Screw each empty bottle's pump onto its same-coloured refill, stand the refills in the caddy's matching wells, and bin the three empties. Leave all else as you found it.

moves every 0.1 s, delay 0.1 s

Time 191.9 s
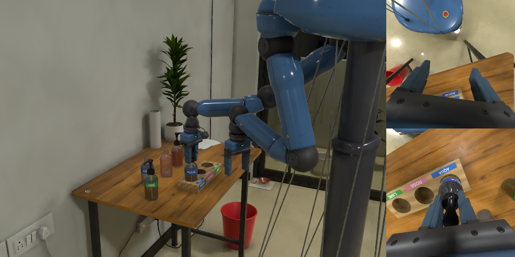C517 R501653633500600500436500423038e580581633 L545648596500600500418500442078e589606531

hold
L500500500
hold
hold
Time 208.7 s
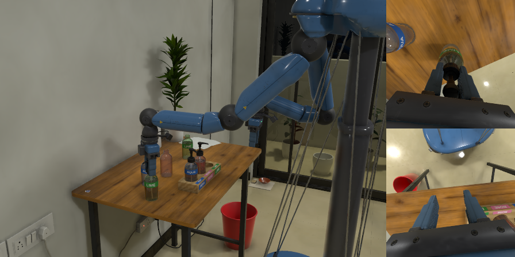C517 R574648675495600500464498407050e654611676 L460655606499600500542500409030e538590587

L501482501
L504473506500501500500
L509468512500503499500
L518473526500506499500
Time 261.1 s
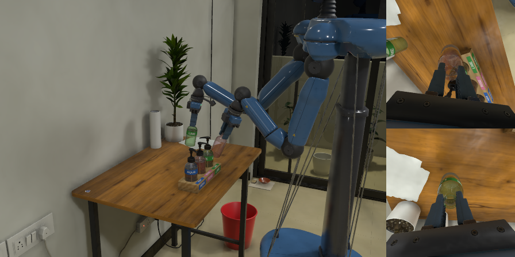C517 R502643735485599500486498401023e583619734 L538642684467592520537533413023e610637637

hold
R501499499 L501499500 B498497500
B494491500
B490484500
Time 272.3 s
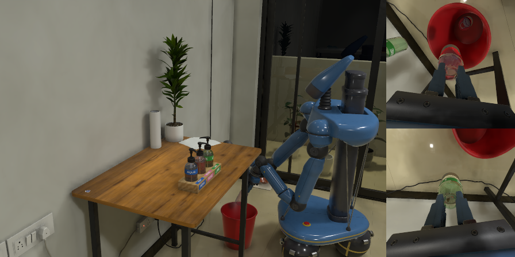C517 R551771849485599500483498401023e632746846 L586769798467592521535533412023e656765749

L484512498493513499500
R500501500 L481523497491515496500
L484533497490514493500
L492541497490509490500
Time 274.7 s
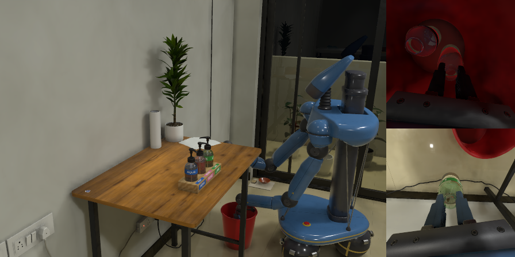C517 R551771849485599500483498401023e633746846 L580842796500600500516500401023e645761755

hold
hold
hold
hold
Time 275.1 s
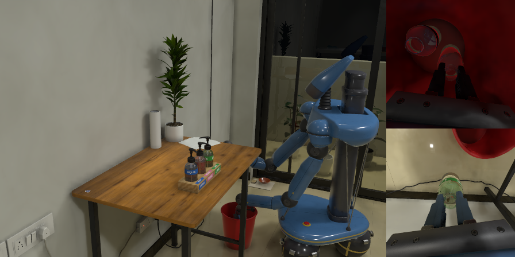C517 R551771849485599500483498401023e633746846 L580842796500600500517500401036e645761755

hold
hold
hold
hold
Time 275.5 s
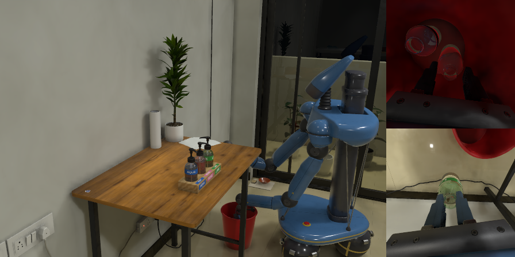C517 R551771849485599500483498401023e633746846 L580842796500600500517500401050e645761755

hold
L500493500
L500485500
L500474501
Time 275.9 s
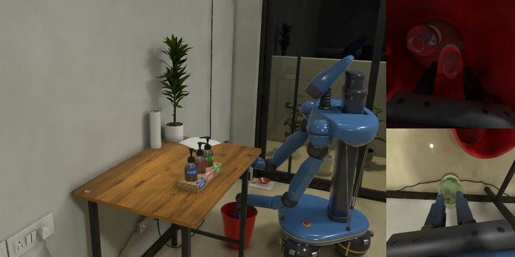C517 R551771849485599500483498401023e633746846 L580840796500600500517500401050e645762754

L500463503
L499454506
L499449508
L499446508
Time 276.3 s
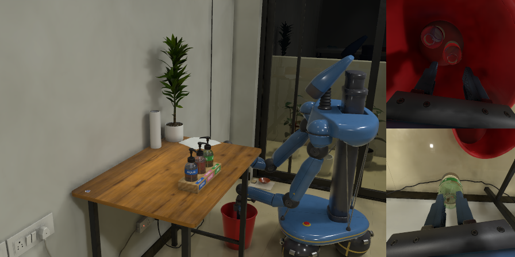C517 R551771849485599500483498401023e633746846 L580823798500600501517501401050e647762754

R501500498500498500500 L501447507
R504501487501489500500 L508458500
R508502474503479501500 L519472492500501501500
R512503460505467502500 L532487481501501501500
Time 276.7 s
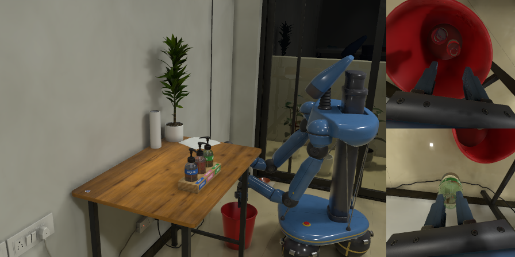C517 R553772844485599500500500400023e634748844 L584801798499600501516501401050e648763754

R516504449505457502500 L542498472501500501500
R520504445506453502500 L548503468501500501500
R522505446506453502500 L550503468501500501500
R521510453505458501500 L544501471500500501500
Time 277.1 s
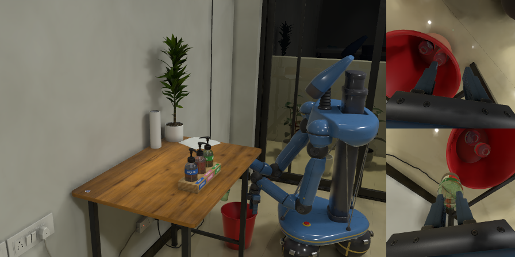C517 R562774821482598497563509423023e642753835 L604801785496600503516503401050e668767740

R517517463504467499500 L535500476
R511530478503480496500 L521501485
R507541492502492492500 L509501494
R504547499502498491500
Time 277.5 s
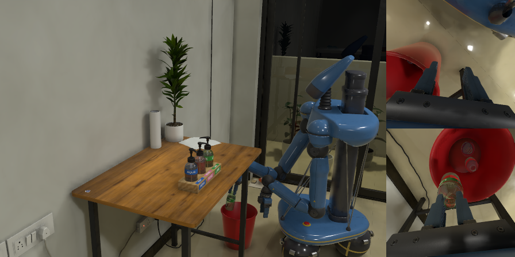C517 R567784810488599497585509448023e646755832 L614801778496600503516503401050e678767733

R502548500502500492500 L501500500
R502548500502500494500
R501547500501500496500
R501547501
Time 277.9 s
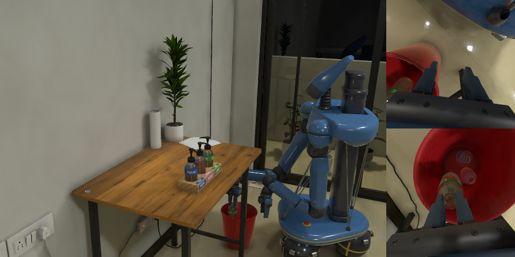C517 R568808810500600500586500449023e645754831 L614801778496600502516503401050e679767733

R500547501
R500546500
R500543500
R500538500
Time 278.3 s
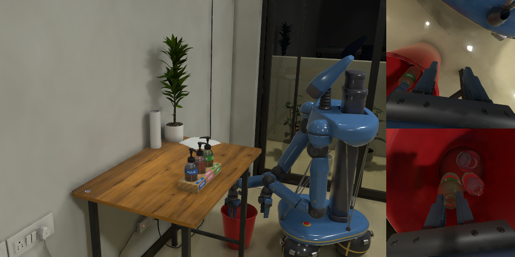C517 R568829810501600500586500449023e643753831 L614801778496600502516503401050e679767733

R499532500
R499524500
R499516500
R500510500
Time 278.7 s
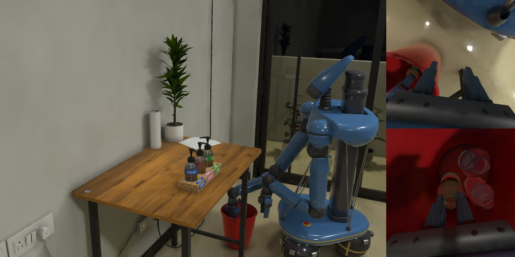C517 R568840810500600500586500449023e639750830 L614801778496600502516503401050e678767733

R500506500
hold
hold
hold
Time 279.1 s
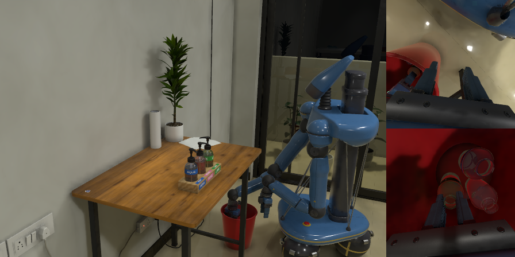C517 R568842810500600500586500449023e638749829 L614801778496600502516503401050e679767733

hold
R500500500500500500527
hold
hold
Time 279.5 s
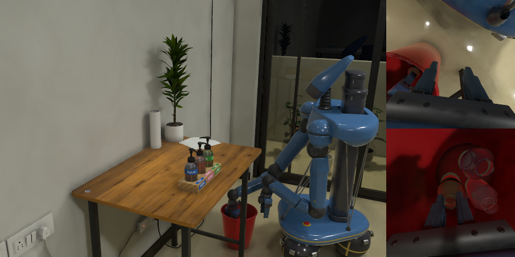C517 R568842810500600500586500449023e638749829 L614801778496600502516503401050e679767733

hold
hold
hold
hold
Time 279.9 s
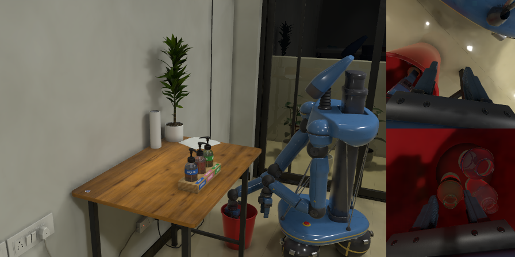C517 R568842810500600500586500449050e638749829 L614801778496600502516503401050e679767733

hold
R500493500
R500485500
R502473499
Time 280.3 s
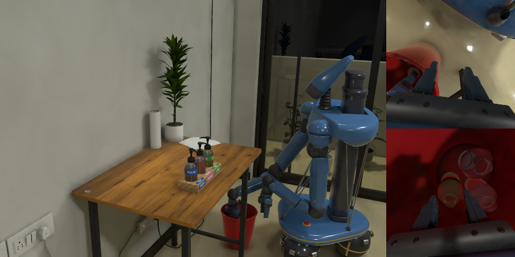C517 R568840810500600500586500449050e639750830 L614801778496600502516503401050e679767733

R503462499
R505452498
R507447497
R508444497
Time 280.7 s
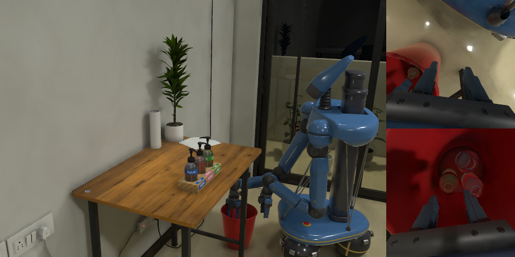C517 R570822809499600500586501449050e646755831 L614801778496600502516503401050e679767733

R508444498500500500500
R505444498499500503500
R502443497498500507500
R499443498497500511500
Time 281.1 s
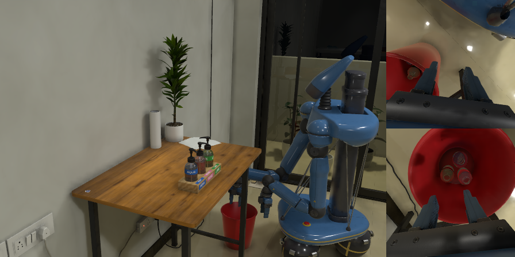C517 R573797808495600499586504449050e650757832 L614801778496600502516503401050e679767733

R497446499496500512500
R497457499496500511500
R498471499498500508500
R498485499499500504500
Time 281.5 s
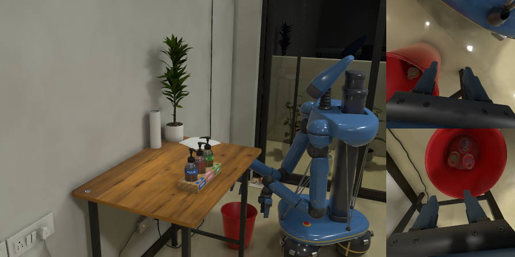C517 R572775808477597493584516448050e652758832 L614801778496600502516503401050e679767733

hold
hold
hold
hold
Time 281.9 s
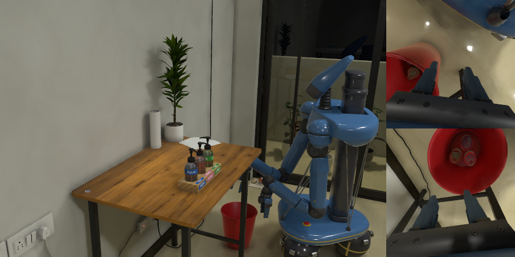C517 R571774808476597493584517448050e651758832 L614801778496600502516503401050e679767733

hold
hold
R500499499
hold
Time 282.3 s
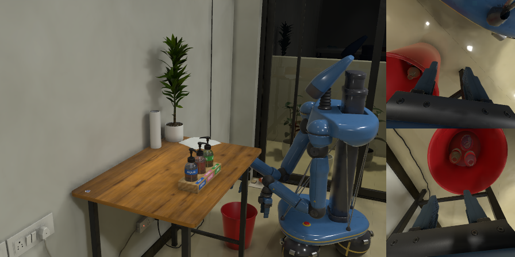C517 R571774808476597493584517448050e651757832 L614801778496600502516503401050e679767733

hold
hold
hold
hold
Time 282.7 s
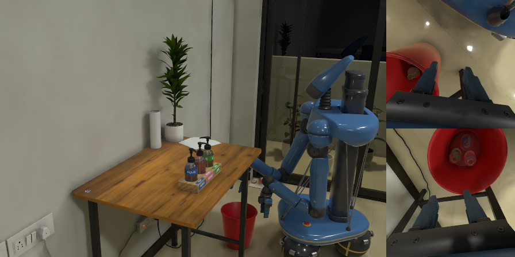C517 R571774808476597493584517448050e651757832 L614801778496600502516503401050e679767733

hold
hold
hold
hold
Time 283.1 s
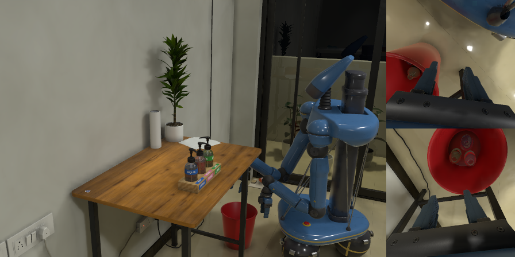C517 R571774808476597493584517448050e651757832 L614801778496600502516503401050e679767733

hold
hold
hold
hold
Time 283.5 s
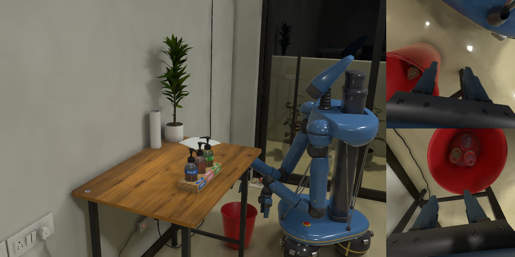C517 R571774808476597493584517448050e651757832 L614801778496600502516503401050e679767733

hold
hold
hold
hold
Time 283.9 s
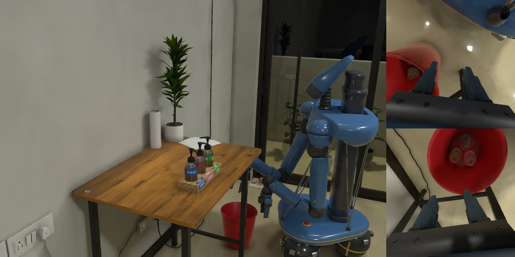C517 R571774808476597493584517448050e651757832 L614801778496600502516503401050e679767733

done
